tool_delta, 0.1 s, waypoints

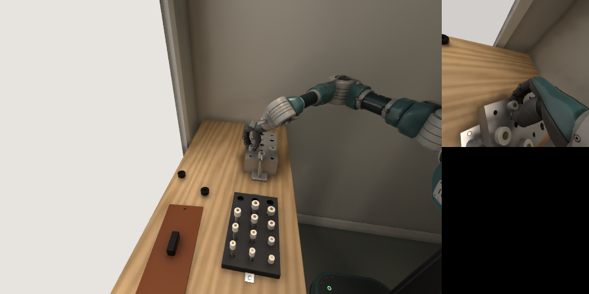R 118 495 684, 1 100 1, -56 0 83, 15, tips 14 32 124, 24 61 125, 6 62 125, -10 43 56, -22 42 51. Base. Camera 1439, -1 59 81, 100 1 0

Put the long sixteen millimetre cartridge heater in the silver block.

R500500500500500500486t500501500i500499499m500499500r500500500l500500500
